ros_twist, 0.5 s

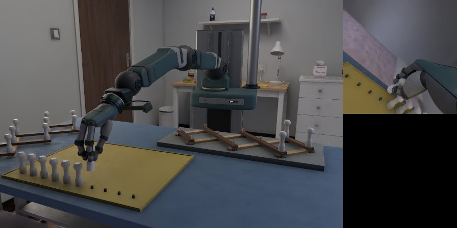R 909 -163 872, 33 -7 -94, 92 -19 34, 4, tips 16 36 124, 24 56 125, 6 56 125. Base. Camera 1497 228 1127, -93 -29 -22, -30 95 -1

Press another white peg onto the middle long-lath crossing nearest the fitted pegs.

twist: {linear: {x: -0.076, y: 0.163, z: 0.093}, angular: {x: 0.02, y: 0.07, z: 0.18}}
gripper: {position: 0.000}
thumb: {thumb_x: 0.000, thumb_y: 0.000, thumb_z: 0.000}
index: {index_x: 0.000, index_y: -0.003, index_z: -0.001}
middle: {middle_x: 0.000, middle_y: 0.000, middle_z: 0.000}
cmd_vel: {linear: {x: 0.000, y: 0.000}, angular: {z: 0.000}}
